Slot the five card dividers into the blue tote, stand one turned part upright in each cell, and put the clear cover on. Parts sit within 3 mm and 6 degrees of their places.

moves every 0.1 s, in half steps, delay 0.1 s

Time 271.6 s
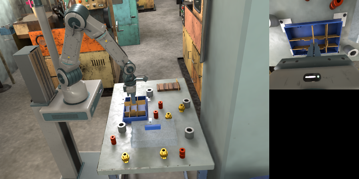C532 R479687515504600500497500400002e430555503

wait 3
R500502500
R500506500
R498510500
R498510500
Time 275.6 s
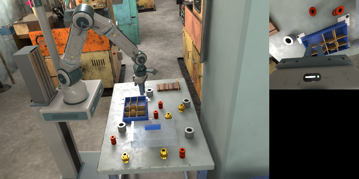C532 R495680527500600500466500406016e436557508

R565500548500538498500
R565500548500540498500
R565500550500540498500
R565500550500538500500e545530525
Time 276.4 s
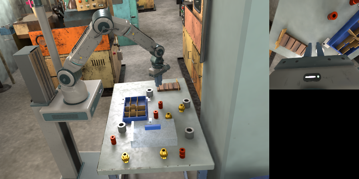C532 R522680548500600500420500440016e457569522

R563500548500540498500
R563500546500538500500
R561502545500538500500
R559500545500538500500
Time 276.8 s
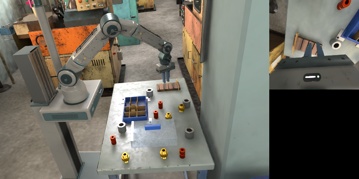C532 R535680558500600500406500465016e464577530

R557500543500538498500
R553500542500538498500
R552504538500536498500
R546508536500532500500
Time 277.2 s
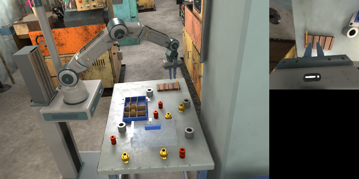C532 R546681567500600500400500490016e471586538

R541514531500524500500
R528518521500514500500
R517520512500506498500
R508514503
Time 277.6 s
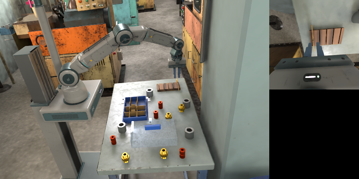C532 R552684571500600500400500502016e475594543

R502508500
R500502500500500500500
hold
R500500500
hold
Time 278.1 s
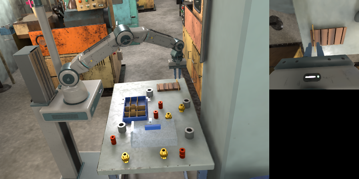C532 R552685571500600500400500503016e475594543

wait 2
R500508500
R500518500
R500532500e509516495
R500538500
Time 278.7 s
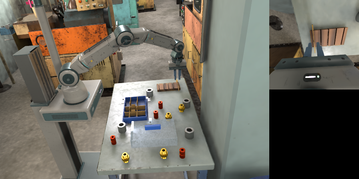C532 R552687571500600500400500503016e475595543

R500540500
R500536498
R500524500
R500514500
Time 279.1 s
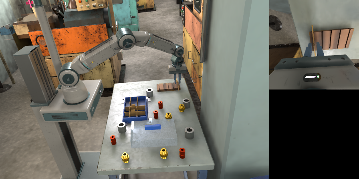C532 R552695571500600500400500503016e477599543

hold
hold
hold
R498498500500500500484
hold
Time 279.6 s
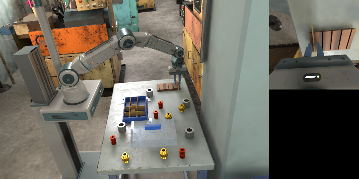C532 R552696572500600500400500503016e478600543

hold
hold
R500490500
R500470500
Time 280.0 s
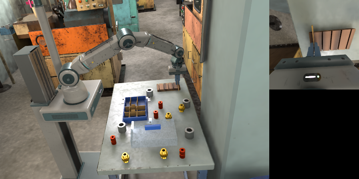C532 R552696572500600500400500503002e478599543

R493448495500496500500
R479438488500490500500
R464444478500480500500
R451460470500470500500
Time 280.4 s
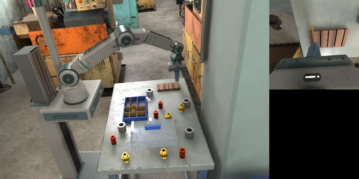C532 R550688571500600500400500500002e475594542

R444478465500464500500
R440488465500460500500
R438494465500460500500e467452458
R436498462500460500500
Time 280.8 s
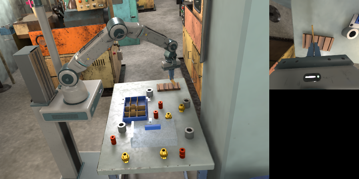C532 R538682563501600500404501473002e466579533

R436500460500460500500
R434500460500460500500
R432500462498460500500
R432500460498460500500
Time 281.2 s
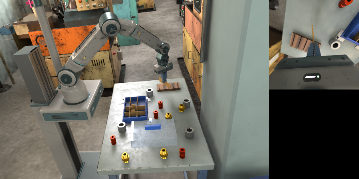C532 R525682555502600500415502447002e458570526

R432500462500460500500
R434500460500460500500
R434500460498460500500
R434500460498460500500
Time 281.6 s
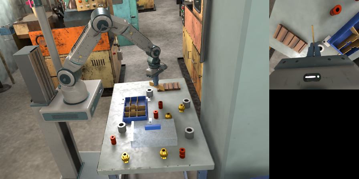C532 R514682548502600500431502428002e452565521

R434500462498460500500e460476467
R436500462500460500500e460478467
R438502463500460500500e459480473
R440502465498460500500e458480479
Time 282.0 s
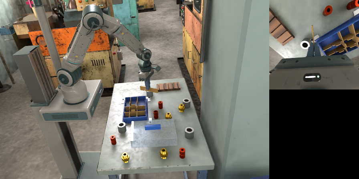C532 R500682541503600500454501411002e443560515

R440502465498460500500
R443502467498460500500
R447506468500464500500
R451510472498470502500
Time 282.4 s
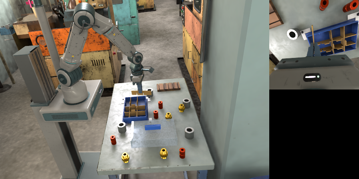C532 R489682533504600500480501402002e435556511

R460514477500478502500
R472518485500486500500
R483518490
R493512495
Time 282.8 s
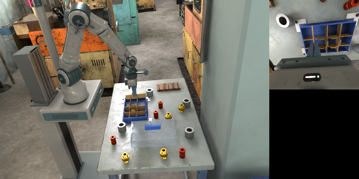C532 R481685529504600500497500400002e431555509

hold
hold
hold
R500504500
R500506500
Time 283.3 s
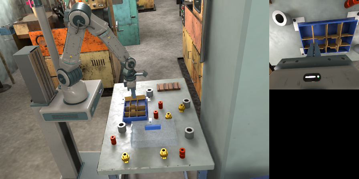C532 R480687528504600500497500400002e432555509

hold
R500502500
hold
hold
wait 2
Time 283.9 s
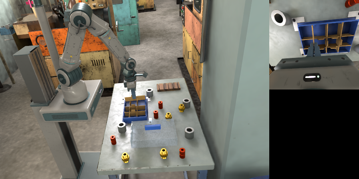C532 R480688528504600500497500400002e433555509

R500500500
R500504500
R498508500
R498510500
R496510500
R496510500
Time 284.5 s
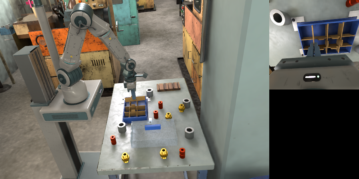C532 R479689528504600500497500400002e434556509

R498510500500500502500
R500510500500500504500
R502512500499500506500
R502514500499500506500
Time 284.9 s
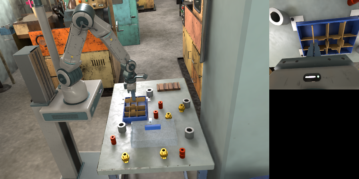C532 R479691528503600500497500400002e436557509

R502514500
R500512500
R500512500
R500512500
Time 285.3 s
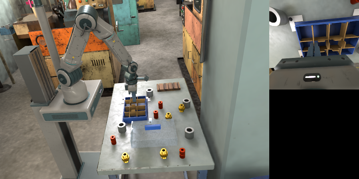C532 R479693528500600500497500400002e439559508

R502514500
R500512500
R500512500
R500508500
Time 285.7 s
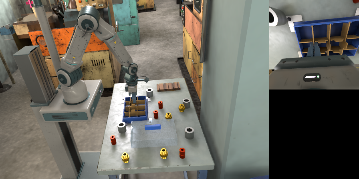C532 R479696528500600500497500400002e441560508

hold
hold
R500502500500500500514
hold
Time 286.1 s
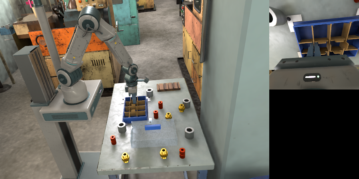C532 R479696528500600500497500400002e442560509

hold
hold
R500494498
R500478498
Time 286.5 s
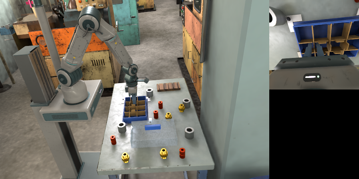C532 R479696528500600500497500400016e442560508

R502458498
R502438498
R511430491
R529440473e462486479
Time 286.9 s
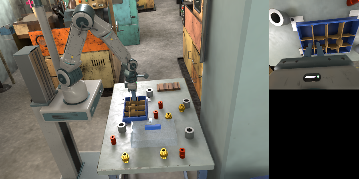C532 R480687528500600500497500400016e435557508

R552460454500500500524
R572484436
R581498429
R583504425
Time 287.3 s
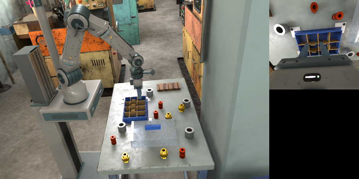C532 R493680516500600500498500400040e434558500

R583506423
R585506423500500500500
R585506425
R583504427e539554456
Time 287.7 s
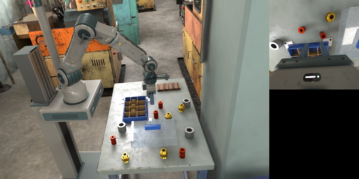C532 R508681503500600500497500400040e440565494

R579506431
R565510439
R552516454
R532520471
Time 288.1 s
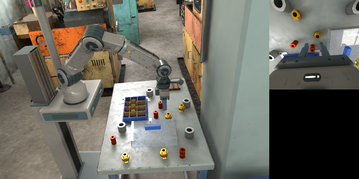C532 R524683489499600500498500400040e449578485

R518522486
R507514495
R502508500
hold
